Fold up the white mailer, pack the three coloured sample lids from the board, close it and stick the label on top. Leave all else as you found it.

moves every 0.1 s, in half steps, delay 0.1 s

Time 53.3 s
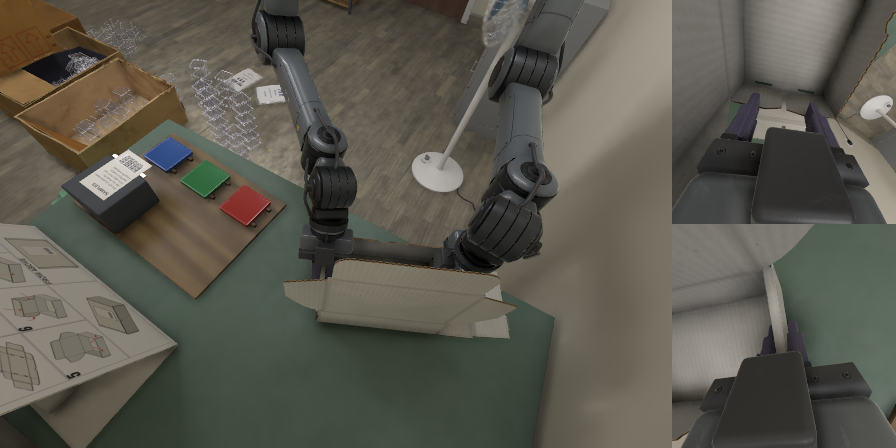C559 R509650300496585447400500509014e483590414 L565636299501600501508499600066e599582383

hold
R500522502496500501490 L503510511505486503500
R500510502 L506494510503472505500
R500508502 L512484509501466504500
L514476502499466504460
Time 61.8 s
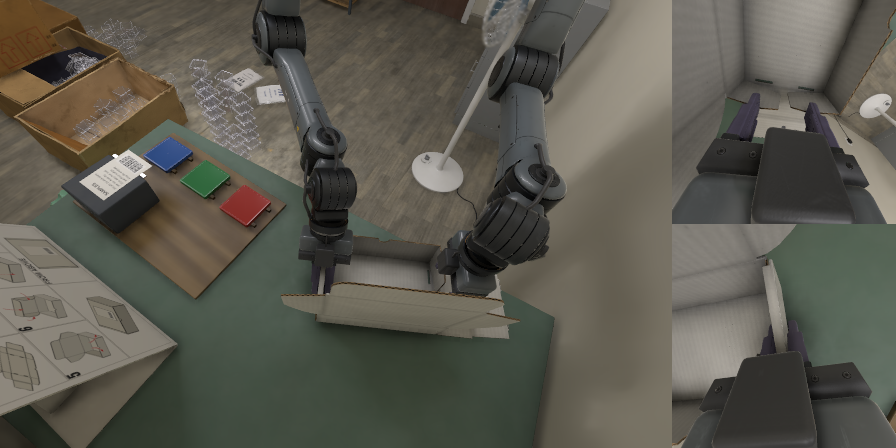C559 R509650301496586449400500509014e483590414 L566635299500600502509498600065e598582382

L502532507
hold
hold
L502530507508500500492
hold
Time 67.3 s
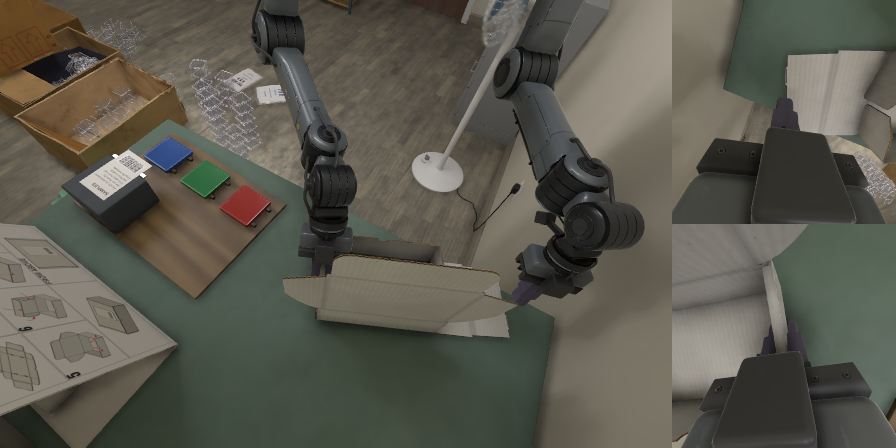C559 R508650301495585448400500509013e482590415 L606642295497598481402501520000e609589396

L517510498498480501500
hold
L500502502
hold
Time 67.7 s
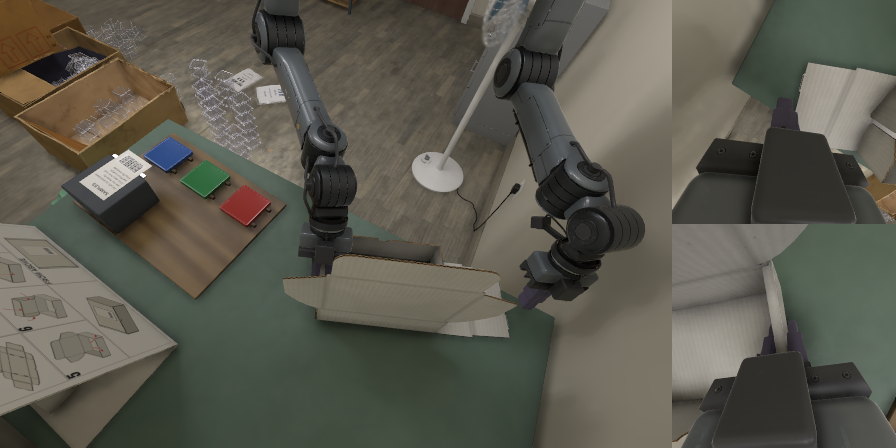C559 R508650301495585448400500509013e482590415 L609644294498598479400500509000e609589396

L500504502
L495524503
L491542504500502500500e486498497
L489540503e484498496
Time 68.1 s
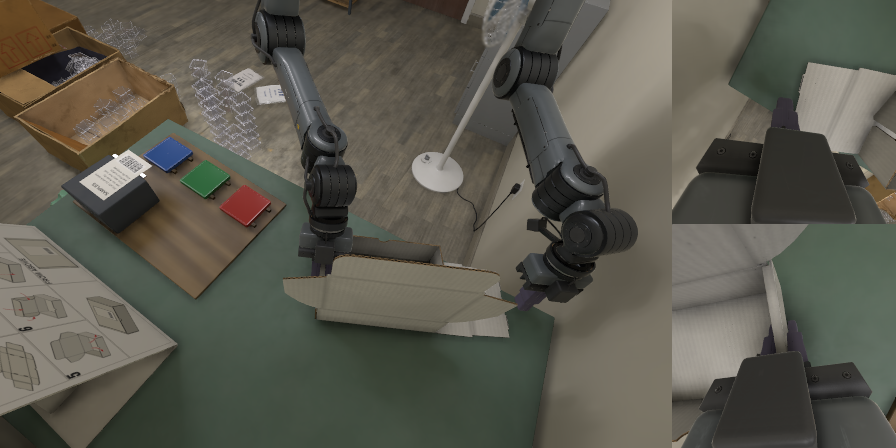C559 R508650301495585448400500509013e482590415 L608649294498598479400500509000e607588396

L489530501
L485516502
L478506505
L478498505
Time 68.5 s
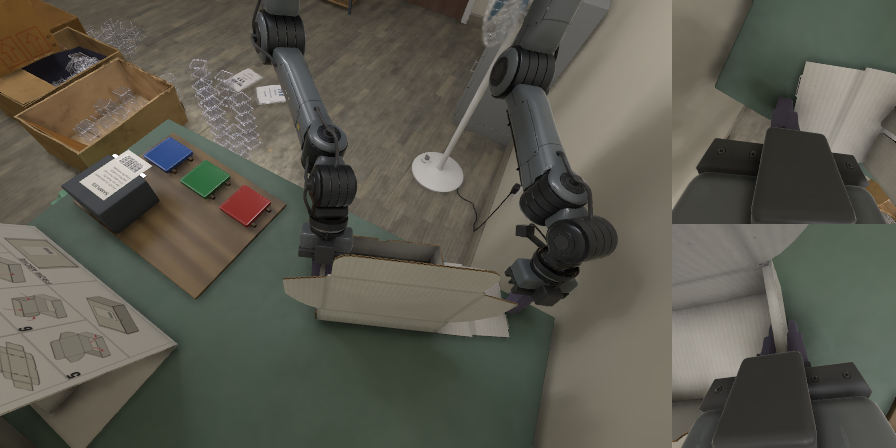C559 R509650301495585448400500509013e482590415 L606652294498598479400500509000e606588395

L484490504
L491476504
L487466503
L478462505
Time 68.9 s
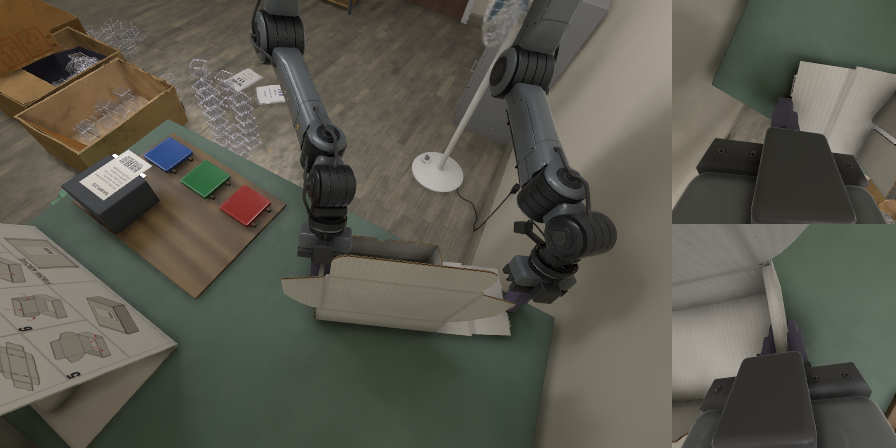C559 R508650302495585448400500509013e482590415 L604647294499598479400501509000e607589396

L474460506
L467464506
L463470507
L459476508
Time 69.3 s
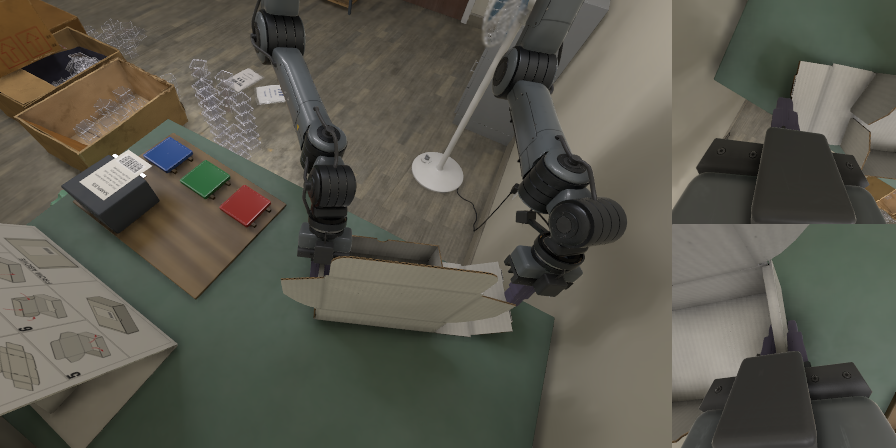C559 R508650302495586449400499510013e482590415 L599639295499598479400501509000e608589396

L463486507
L495504505
L529520501
L546538497
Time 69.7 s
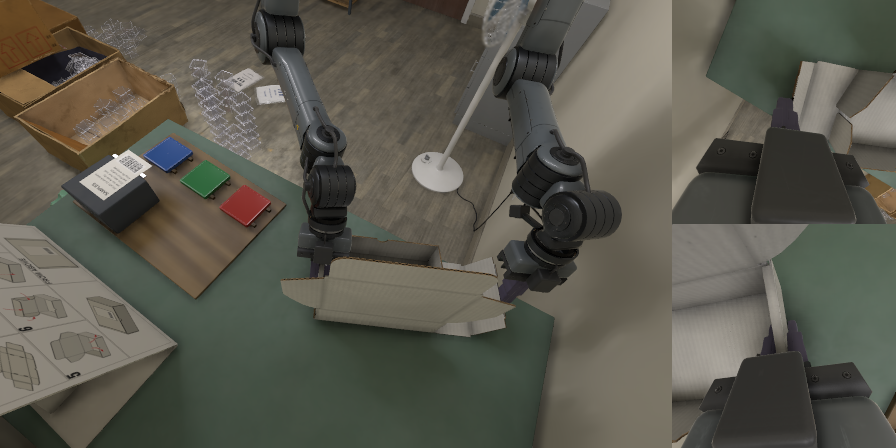C559 R508650302495585448400500509013e482590415 L598639295498598479400500510000e608589396

L546552497
L533556498
L518552501
L500534502
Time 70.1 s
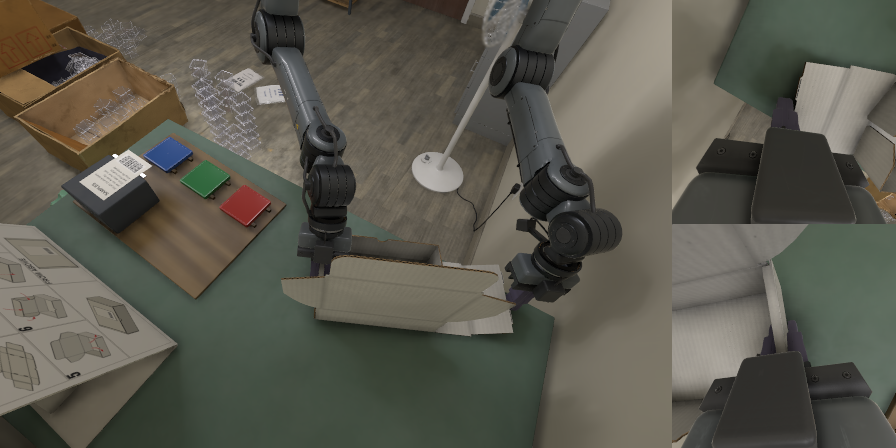C559 R508650302495585448400500509013e482590415 L605650295498598479400500510000e606588396

L485512502
L472484503
L459464506
L454458509
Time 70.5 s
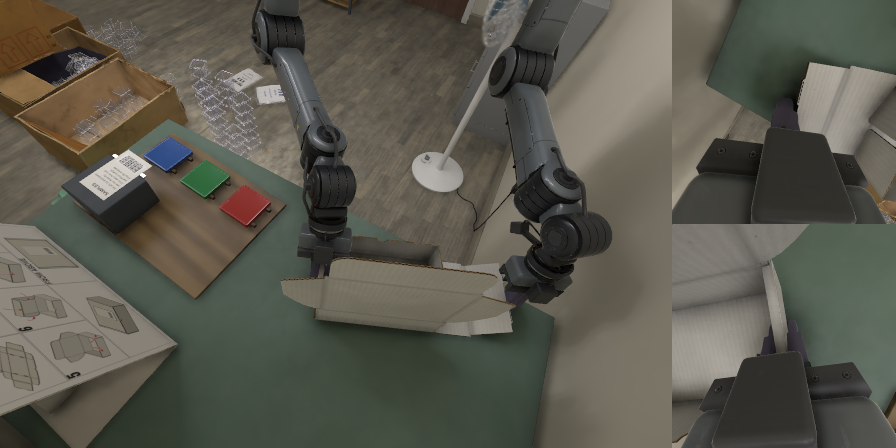C559 R508650302495586449400499509013e482590415 L601647295498598479400500509000e606588396

L459458508
L463452507
L459448506
L450452508
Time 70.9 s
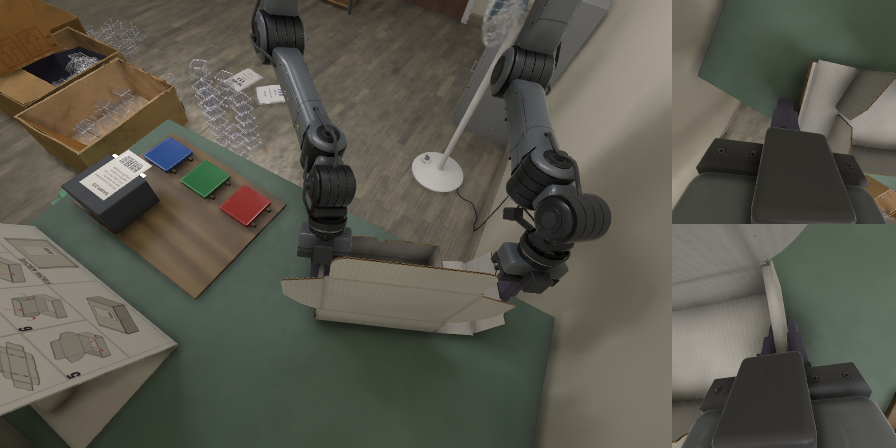C559 R508650302495585448400500509013e482590415 L592637296498598479400500510000e608588396

L447460507498500500500
L445464507487500501500
L444468509475500502500
L444474510470500505500
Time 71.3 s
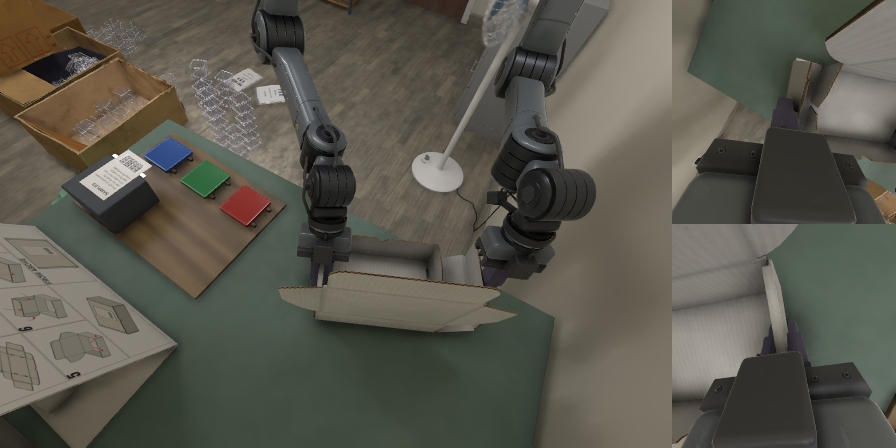C559 R508650302495585448400500509013e482590415 L580628297498595469400501509000e610589397

L446484511470500505500
L444492510468500504500
L444498510470500503540e506506526
L465502508483500502540e498504516
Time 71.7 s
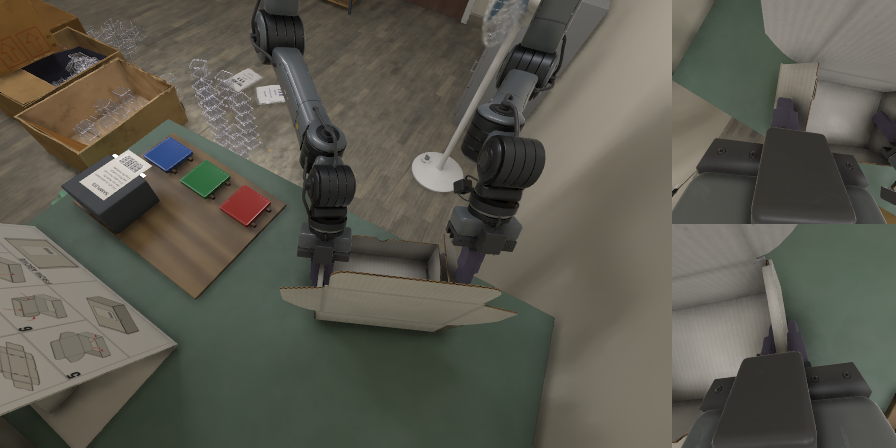C559 R508650302495585448400500509013e482590415 L567625298496585448400500509000e613591403

L486502505496502501540e498502508
L502502500500500500540
L503504503500500500540
L501504502500500500540
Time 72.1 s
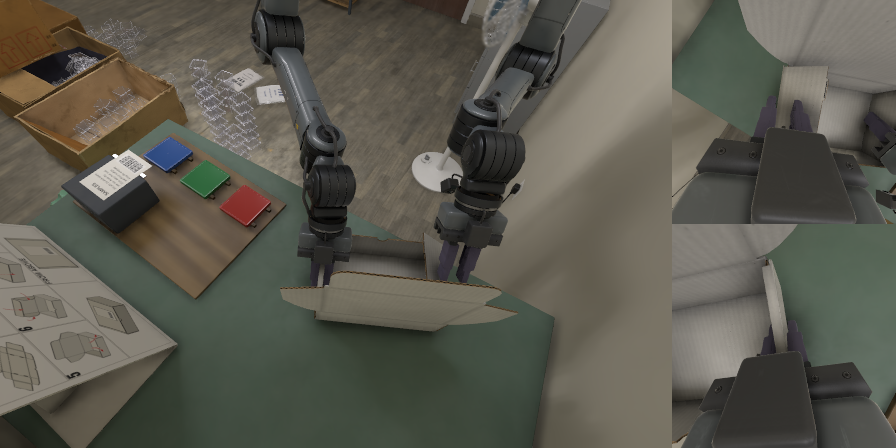C559 R508650302495585448400500509013e482590415 L566625299495584445400500509037e613591404

L501502502500500500527
hold
hold
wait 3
L499520498
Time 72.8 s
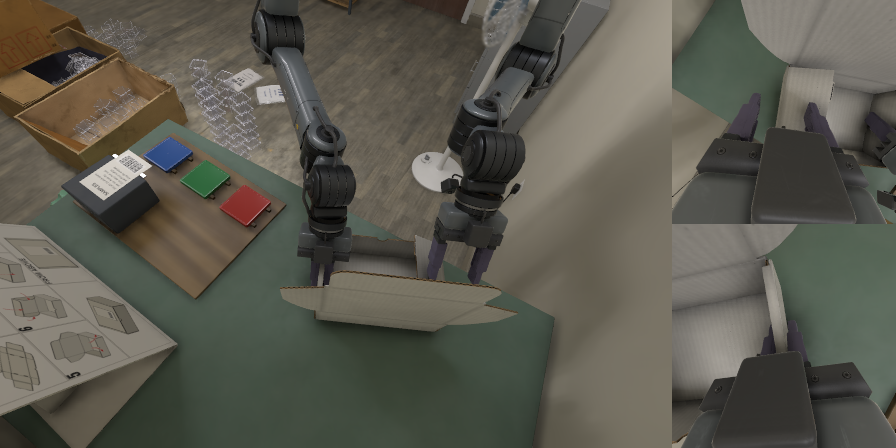C559 R508650302495585448400500509013e482590415 L566625299495584445400500509064e613591404

L498538493
L500548492
R504508501 L505550489
L503552488
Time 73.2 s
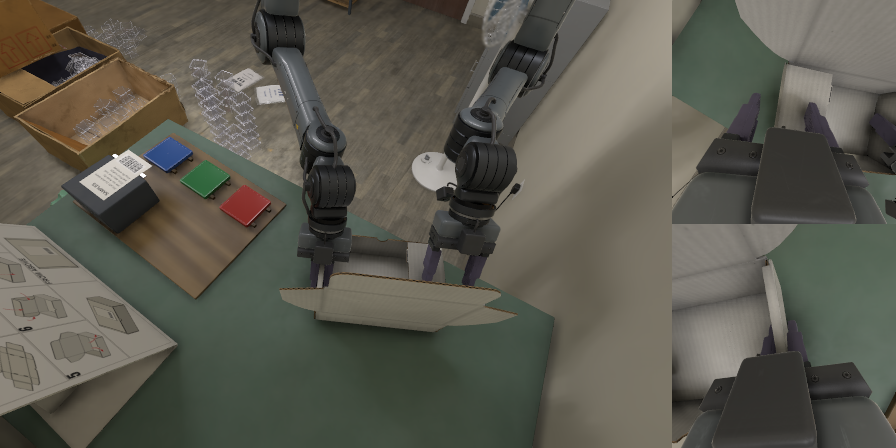C559 R508650302495586449400500509013e482590415 L565633297495584446400500509065e608591406

L501550488
L502532492
L508514500500500498465
hold
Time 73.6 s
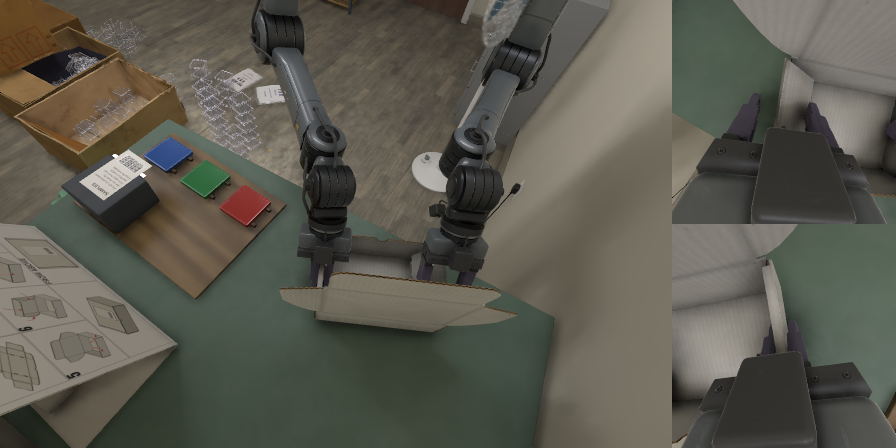C559 R508650302495586448400500509013e482590415 L565641295495584446400500509065e606591406

hold
hold
hold
hold
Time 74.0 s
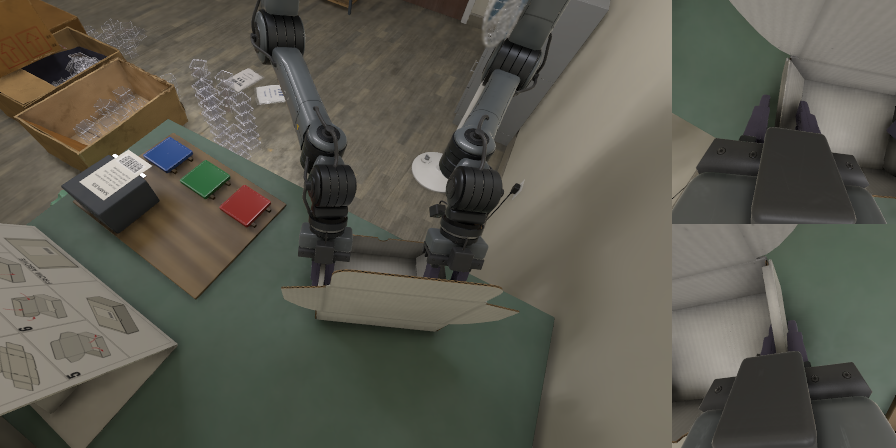C559 R509650301496585448400500508013e482590415 L565641295494584446400500510030e606591406

L506502500
L507514498
L506528500
L506538501
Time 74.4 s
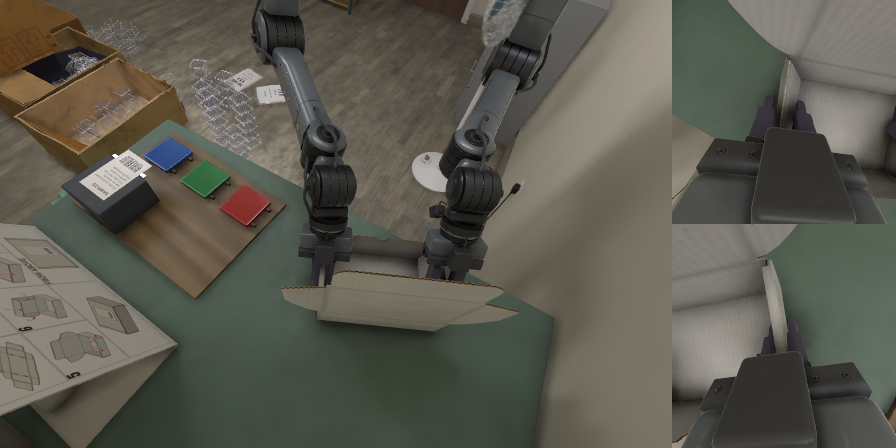C559 R508650301496586449400500509013e483590415 L565642295494584445400499510030e605591406

L505538503500500498470
L507526504
hold
hold
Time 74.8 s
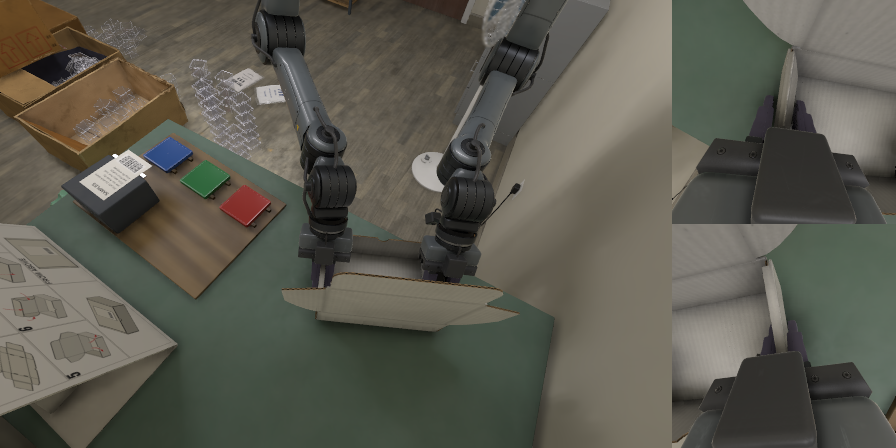C559 R508650301496586449400500509013e483590415 L565647295494583445400499510030e605591406

hold
L506506501
L501506502500500498500
L506504501
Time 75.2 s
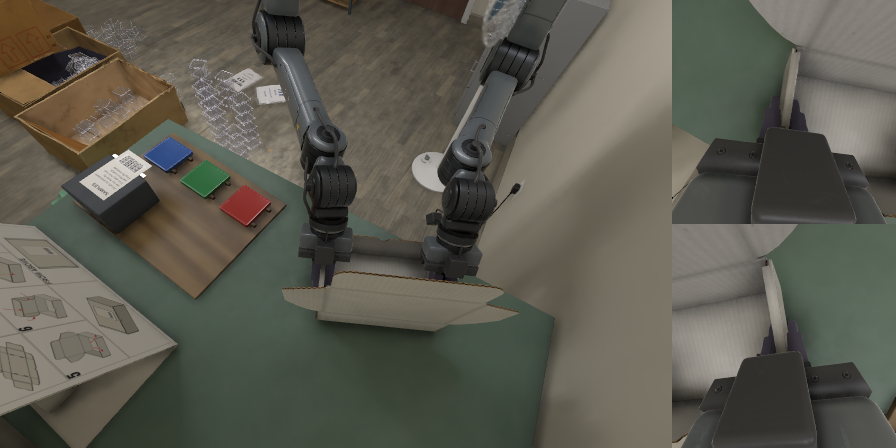C559 R509650301496586448400500508013e483590415 L565647295495584445400499509014e605591406

L510504502
L512504501
hold
hold
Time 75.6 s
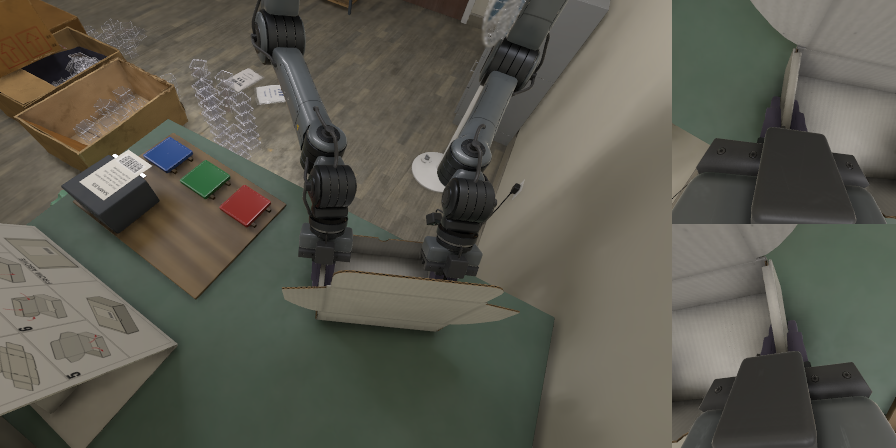C559 R509650301496585448400500508013e483590415 L566648295495583445400500509012e605591406

hold
hold
hold
hold
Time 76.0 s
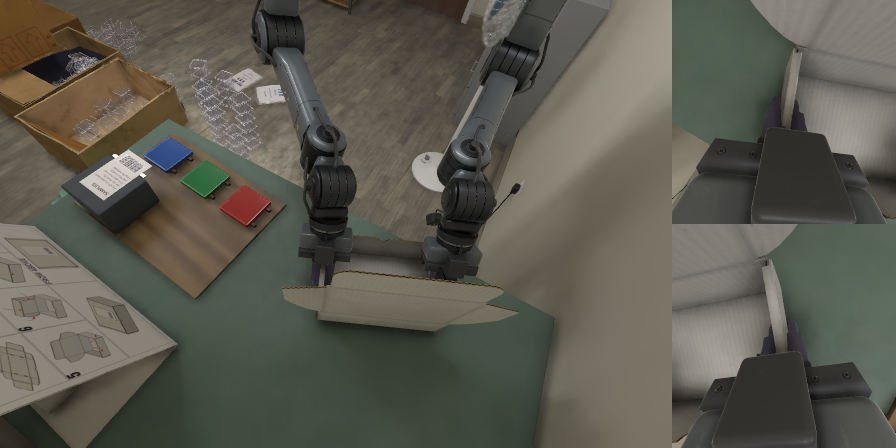C559 R509650301496585448400500508013e483590415 L566648295495584445400500509012e605591406

hold
L506508501502502500509
L503512503
L501514502
